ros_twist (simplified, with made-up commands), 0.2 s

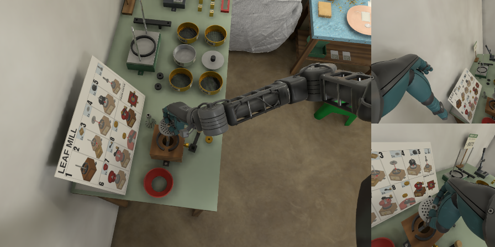R 529 -316 189, 33 23 -92, 58 -82 0, 5, tips 18 32 106, 18 60 108, 6 45 63, -10 43 56. L 651 40 703, 3 -33 -94, -77 60 -23, 96, tips 15 12 123, 21 -106 124, 4 -106 125, -13 -107 122. Camera 439 7 1022, 4 -38 -92, -99 -12 1

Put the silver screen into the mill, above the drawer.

right_twist: {linear: {x: 0.036, y: 0.046, z: -0.013}, angular: {x: -0.01, y: 0.01, z: 0.03}}
right_gripper: {position: 0.000}
right_thumb: {thumb_x: 0.000, thumb_y: 0.000, thumb_z: 0.000}
right_index: {index_x: 0.000, index_y: 0.000, index_z: 0.000}
right_middle: {middle_x: 0.000, middle_y: 0.000, middle_z: 0.000}
right_ring: {ring_x: 0.000, ring_y: 0.000, ring_z: 0.000}
left_twist: {linear: {x: 0.000, y: 0.000, z: 0.000}, angular: {x: 0.00, y: 0.00, z: 0.00}}
left_gripper: {position: 0.096}
left_thumb: {thumb_x: 0.000, thumb_y: 0.000, thumb_z: 0.000}
left_index: {index_x: 0.000, index_y: 0.000, index_z: 0.000}
left_middle: {middle_x: 0.000, middle_y: 0.000, middle_z: 0.000}
left_ring: {ring_x: 0.000, ring_y: 0.000, ring_z: 0.000}
